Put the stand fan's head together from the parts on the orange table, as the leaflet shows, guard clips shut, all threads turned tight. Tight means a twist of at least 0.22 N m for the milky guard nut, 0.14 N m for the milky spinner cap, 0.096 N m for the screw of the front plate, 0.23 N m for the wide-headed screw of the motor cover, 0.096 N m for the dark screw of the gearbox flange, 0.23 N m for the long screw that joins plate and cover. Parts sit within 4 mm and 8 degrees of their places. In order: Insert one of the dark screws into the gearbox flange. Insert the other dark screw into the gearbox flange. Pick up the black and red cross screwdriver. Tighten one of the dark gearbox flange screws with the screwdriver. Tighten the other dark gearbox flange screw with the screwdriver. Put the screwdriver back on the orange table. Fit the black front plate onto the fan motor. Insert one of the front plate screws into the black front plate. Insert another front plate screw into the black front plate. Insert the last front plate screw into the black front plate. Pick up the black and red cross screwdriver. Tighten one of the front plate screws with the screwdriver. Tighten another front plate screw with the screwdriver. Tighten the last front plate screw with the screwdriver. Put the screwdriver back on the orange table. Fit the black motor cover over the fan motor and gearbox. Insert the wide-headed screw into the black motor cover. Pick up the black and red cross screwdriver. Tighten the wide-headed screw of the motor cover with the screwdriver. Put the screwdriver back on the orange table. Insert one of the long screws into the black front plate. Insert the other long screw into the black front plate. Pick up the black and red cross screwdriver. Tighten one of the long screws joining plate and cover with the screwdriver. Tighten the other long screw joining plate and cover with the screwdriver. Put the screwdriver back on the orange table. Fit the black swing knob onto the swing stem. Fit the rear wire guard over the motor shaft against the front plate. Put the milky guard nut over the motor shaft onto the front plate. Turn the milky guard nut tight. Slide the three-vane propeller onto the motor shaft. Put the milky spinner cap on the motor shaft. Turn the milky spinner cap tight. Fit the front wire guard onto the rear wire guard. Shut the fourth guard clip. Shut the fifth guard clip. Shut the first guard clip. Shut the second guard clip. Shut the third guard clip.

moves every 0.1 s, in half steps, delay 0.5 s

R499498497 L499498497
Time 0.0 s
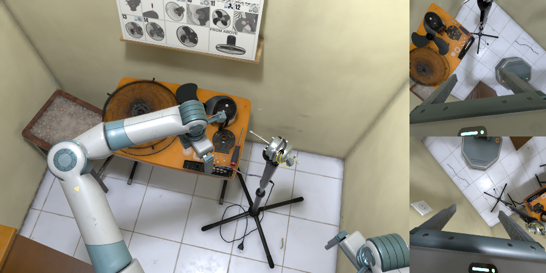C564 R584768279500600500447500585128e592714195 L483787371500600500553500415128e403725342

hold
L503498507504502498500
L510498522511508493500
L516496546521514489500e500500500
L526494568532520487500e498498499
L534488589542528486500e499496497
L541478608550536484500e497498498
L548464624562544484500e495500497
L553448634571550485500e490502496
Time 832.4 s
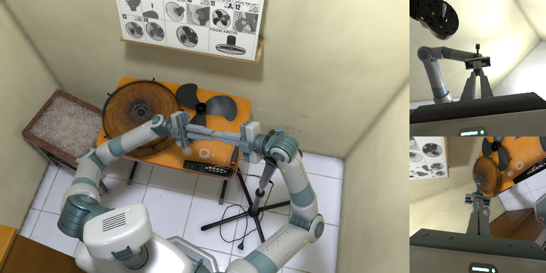C564 R498791392424550541514575435001e575826321 L497792392576450458486425565013e371855393

hold
L499498497500500500497
hold
hold
L499498497500500500506
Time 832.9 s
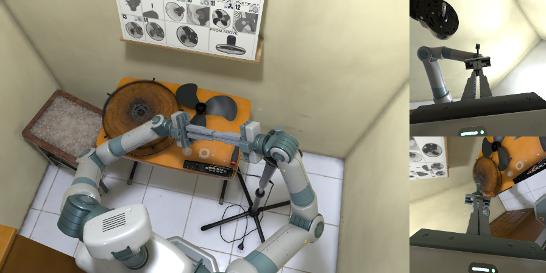C564 R498791392424550541514575435001e575826321 L497792391576450458486425565005e371855393

hold
hold
hold
hold
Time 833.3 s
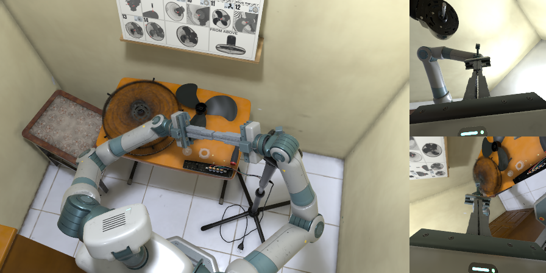C564 R498791391424550541514575435001e575826321 L497792391576450458486425565004e371855393

L499498497502500501510
L499498497502500501508
hold
hold
hold
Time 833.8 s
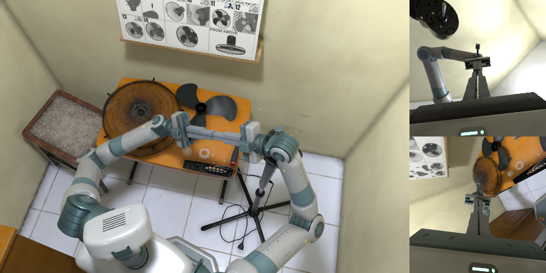C564 R498791391424550541514575435001e575826321 L497792391576450458486425565005e371855393

L501498498
hold
hold
hold
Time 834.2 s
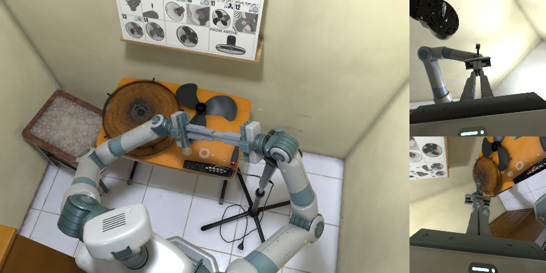C564 R498791392424550541514575435001e575826321 L497792391576451458487425564013e370855393

L499498497500500500497
L499498497500500500497
L499498497500500500497
hold
L499498497500500500497
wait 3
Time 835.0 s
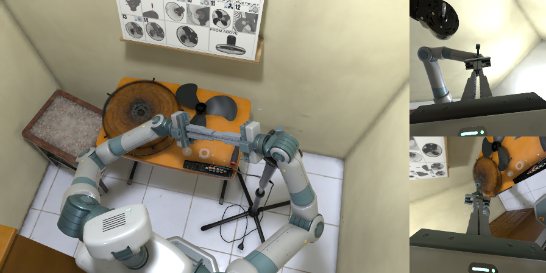C564 R498791392424550541514575435001e575826321 L497792391576451458487425564006e371855393

L499498497501500498508
hold
hold
L498498499500500500500
L499498497
